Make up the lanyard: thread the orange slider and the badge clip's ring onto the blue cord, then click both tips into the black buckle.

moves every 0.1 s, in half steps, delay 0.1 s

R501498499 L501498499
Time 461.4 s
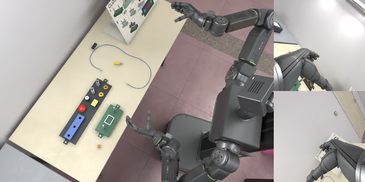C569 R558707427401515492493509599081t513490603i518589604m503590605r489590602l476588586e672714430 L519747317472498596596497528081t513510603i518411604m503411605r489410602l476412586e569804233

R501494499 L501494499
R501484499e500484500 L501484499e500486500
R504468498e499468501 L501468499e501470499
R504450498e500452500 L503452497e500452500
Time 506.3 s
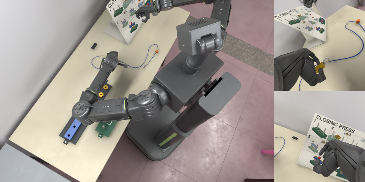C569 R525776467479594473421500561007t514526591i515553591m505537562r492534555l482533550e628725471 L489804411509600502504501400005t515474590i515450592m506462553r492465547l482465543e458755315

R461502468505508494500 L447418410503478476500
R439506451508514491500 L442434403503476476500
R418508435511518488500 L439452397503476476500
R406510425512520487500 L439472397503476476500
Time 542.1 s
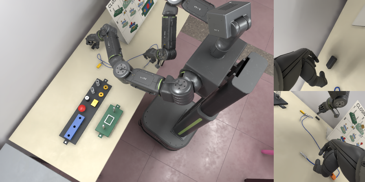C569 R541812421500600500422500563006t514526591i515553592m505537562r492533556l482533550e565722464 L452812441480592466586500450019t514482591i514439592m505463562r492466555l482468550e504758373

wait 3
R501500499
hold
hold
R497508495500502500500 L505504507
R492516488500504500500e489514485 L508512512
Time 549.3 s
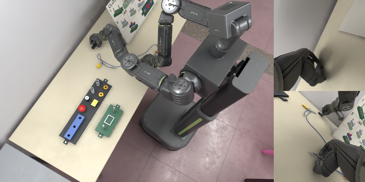C569 R538823417500600500426500567007t514525590i515552591m506536563r492534555l482533549e562731458 L455822448480592466586500450007t515475590i515449591m505462552r491465547l482465543e513759384

Rt501509497i501492497
Ri501496498m500500497r500500498
Rt500494503i499507503m500500502r500500502l500500501
Rt499492503i498508504m500500502r500500502
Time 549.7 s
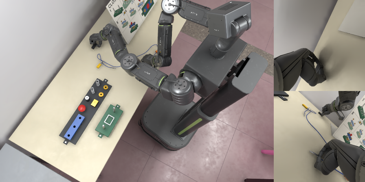C569 R538823417500600500426500567000t515533588i516546589m506536559r492534553l482533548e562732458 L455822448480592466586500450007t515475590i515449591m505462552r491465547l482465543e513759384

Ri498508504
Rt499495502i499506503m500500502r500500501l500500501
Rr500500501l500500501
Ri499505502
Rt500497501i499504502
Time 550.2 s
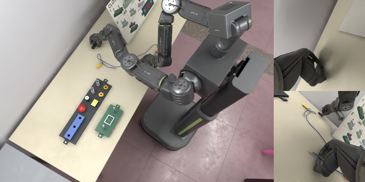C569 R538823417500600500426500567005t514526590i515552591m506536563r492534555l482533549e562731459 L455822448480592466586500450007t515475590i515449591m505462552r491465547l482465543e513759384

R500502503500494500500
R500502506500488500500e509504516
Re514512523
R502502504500494500500t500500501
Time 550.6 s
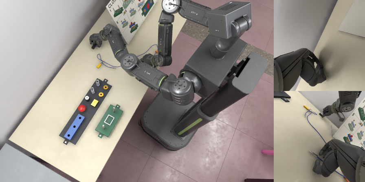C569 R538823418500600500423500564007t515525590i515553591m506536563r492534555l482533550e562731459 L455822448480592466586500450007t515475590i515449591m505462552r491465547l482465543e513759384

Ri499503502
Ri499503503
Rt499501501
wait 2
Rt499501500
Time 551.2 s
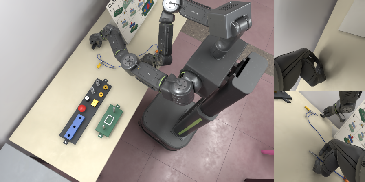C569 R538822418500600500422500563007t514525591i515553592m506536563r492534555l482533550e564732461 L455822448480592466586500450007t515475590i515449591m505462552r491465547l482465543e513759385

Rt500501500
hold
R501504501
hold
Ri499502502
Rt500501499
hold
R501504501
Ri499503502
Rt500499500
Lt499494497r500499499
hold
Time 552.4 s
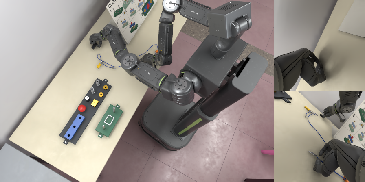C569 R537822418500600500422500563005t514527590i515552592m506536563r492534555l482533550e564732461 L455822448480592466586500450007t515475590i515449591m505462552r491464547l482465543e513759385

hold
hold
hold
hold
hold
Ri499504502
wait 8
Ri499504503
hold
hold
hold
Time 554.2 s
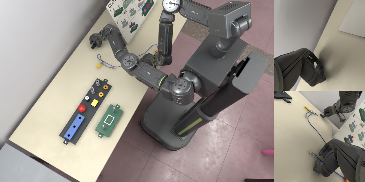C569 R537822418500600500422500563006t514526590i515552592m506536563r492534555l482533550e564732461 L455822448480592466586500450007t514475590i515449591m505462552r491464547l482465543e513759385

hold
hold
hold
hold
hold
hold
hold
hold
hold
hold
hold
hold
hold
Ri499504503
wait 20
R501502501
hold
Ri499504503
hold
Ri499504503
hold
hold
hold
hold
hold
hold
hold
hold
hold
hold
hold
hold
hold
hold
hold
R501502501i499504502
hold
hold
hold
hold
hold
hold
hold
hold
Lt501494498
hold
hold
hold
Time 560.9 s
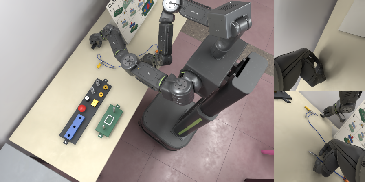C569 R537822418500600500422500563006t514526590i515553592m506536563r492534555l482533550e564732461 L455822448480592466586500450007t515475590i515449591m505462552r491464547l482465543e513759385

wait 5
Ri499504501
hold
hold
R501496501t500498500i499506501
R501494501
hold
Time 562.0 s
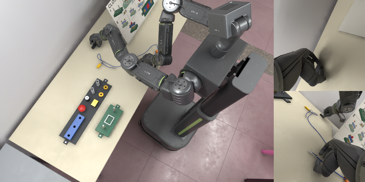C569 R537822418500600500422500563007t514526590i514555592m506536563r492534555l482533550e564732461 L455822448480592466586500450007t515475590i515449591m505462552r491464547l482465543e513759385

Ri500499500
R501500499i501497499
R501504499i501496499
hold
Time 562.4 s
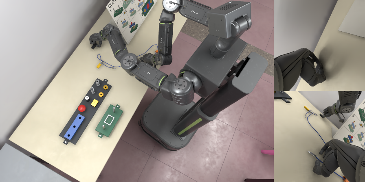C569 R537822418500600500422500563010t514524590i514557592m506536563r492534555l482533550e564732462 L455822448480592466586500450007t515475590i515449591m505462552r491464547l482465543e513759384

hold
hold
Rt501501500i500497500
Rt500503500i500495500
Rt500503500
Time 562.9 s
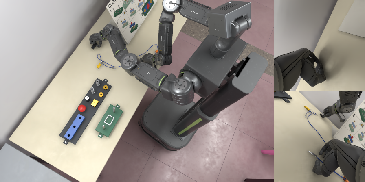C569 R537822418500600500422500563008t514525590i515553591m506536563r492534555l482533550e564732462 L455822448480592466586500450007t515475590i515449591m505462552r491464547l482465543e513759384

Rt500503500i500495500
Rt500503500i500495500
hold
Rt500503500i500495500
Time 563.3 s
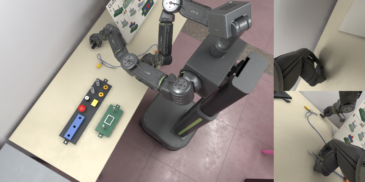C569 R537822418500600500422500563001t514528590i515547591m506536563r492534555l482533550e564732462 L455822448480592466586500450007t515475590i515449591m505462552r491464547l482465543e513759384

Rt500503500i500495500
Rt500504500
Rt500504500i500498500
Rt500504500i501496499
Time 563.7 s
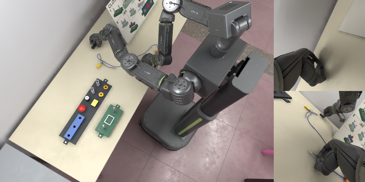C569 R537822418500600500422500563000t514531591i516543592m506536563r492534555l482533550e564732462 L455822448480592466586500450007t515475590i515449591m505462552r491464547l482465543e513759384

Rt500505500
Rt500505499
Rt500503498i500497498m500500499
Rt501507495i501493495m500500498r500500498l500500499
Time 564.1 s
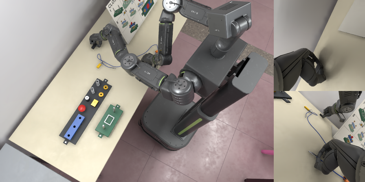C569 R538822418500600500422500563000t515533592i516543593m506536563r492534555l482533550e564732462 L455822448480592466586500450007t515475590i515449591m505462552r491464547l482465543e513759385

Rt501511493i502490492m500500497l500500498
Rm500500497r500500497l501500498
R503492500i502490493m500500497l501501498 L501490493504500498500
R504478504m500500497r500500498l501501498 L499478486511500494500
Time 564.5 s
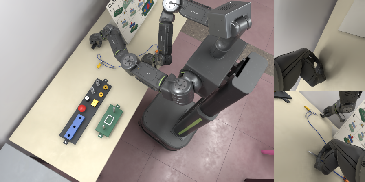C569 R537822418500600500422500563000t515533591i516543592m506536560r492534553l482533548e564732462 L455822448480592466586500450007t515475590i515449591m505462552r491464547l482465543e513759384

R506464508504490501500r500500498 L506462476520502486500
R506456514513474501500m500500497r500500498l500500498 L520450459533504478500t500493497i501508496
R508456518521458500500r500500498 L547444451544506472500t501491496i502510495
R508464518527450500500m500500497r500500498l500500498e505452507 L576450445551506467500t501489494i503512493e453526345
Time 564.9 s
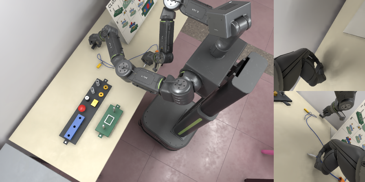C569 R538817420500600504417497556000t515533591i516543592m506536556r492534550l482534545e565726463 L457816445488597479586500448007t515475590i515449591m505462552r491464547l482465543e503761366

R508470518530444500500r500500498e506460508 L599458443553506464500t501487493i503513492e471528349
R510474519531444498500m500501498r500501498l500501498 L612466444553506464500t501485493i501515491
R508476521531442498500 L617472449555506463500t502484492i500516490
R508476521530444500500e512462511 L619478456555508463500
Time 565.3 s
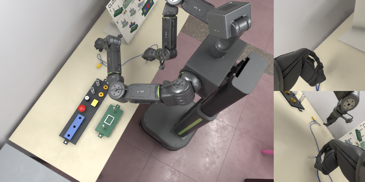C569 R539812423497598519405491530000t515533591i516543592m506537554r492534548l482534544e565720464 L471810437504600507584500446007t514475590i516449592m505462552r491464547l482465543e500765346

R508476521530444500500r499501499e521476524 L623484465553508462500i503516489
R511476521530444500500e531488538 L626490473553506462500
R510478522530442500500r500501499e538494545 L629498481553506462500
R510478522531442501500e541492547 L631504488553506464500
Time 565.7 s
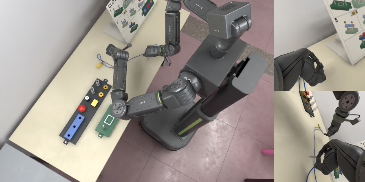C569 R540807428487593535401490490000t515533591i516543592m506537553r491535547l482535543e570715469 L495807432527588540581501442007t515475591i515449592m505462552r491464547l482465543e506772323

R511478521531442501500r500501500e545492548 L631508491553506464500
R510478519531444504500e548492551 L631510494552506463500
R508480518532446507500e551502551 L627512496549506466500
R506482514533448514500e549518547 L619518499544504469500
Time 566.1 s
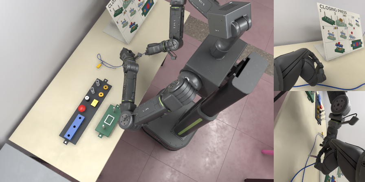C569 R541803432472585545411494456000t515533591i516543592m506537553r492536547l482535543e578714477 L518808431545564562580502440007t515475591i515449592m505462552r491464547l482465543e518782314

R505486507533452524500e548536548 L603522501537504474500
R501490501532456534500e549560547 L585526504529502480500
R499494499531460541500e549576541 L564528503519502488500t500488494i502512493l500499500
R497496497530464545500e553584539 L538528502511500494500t500493497i502508496e534518501
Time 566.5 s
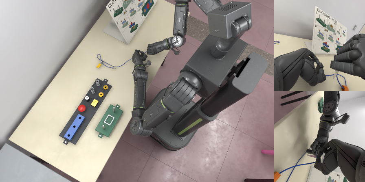C569 R540801433451573548426494433000t515533591i516543592m506537553r491536547l482535543e584719483 L534810432554545571579503438007t515475591i515449592m505462552r491464547l482465543e529789312

R497498495530466548500e559584533 L518522500505500497500t500494497e517510502
R497498495528466549500e563580529 Le506504502
R497498495528466549500e565576523
R497498495528466549500e565566520
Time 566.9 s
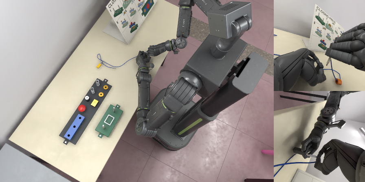C569 R539799432425547546444489418000t515533591i516543592m506537553r491536547l482535543e593733489 L538814432555539573579504439007t515475590i516449592m505462552r491464547l482464543e534791312

R497502495525470544500e559558515
R498506496519476533500e549548509
R497508497513484522500
R499506499e520520502 L501500499
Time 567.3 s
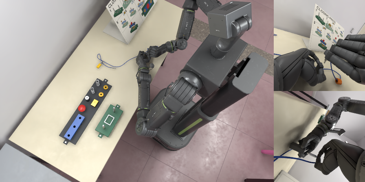C569 R537799431408517535463490408000t515533591i516543592m506537553r491536547l482535543e604745492 L538814432555539573579504438007t515475590i516449592m505462552r491464547l482464543e534791312

hold
hold
hold
hold
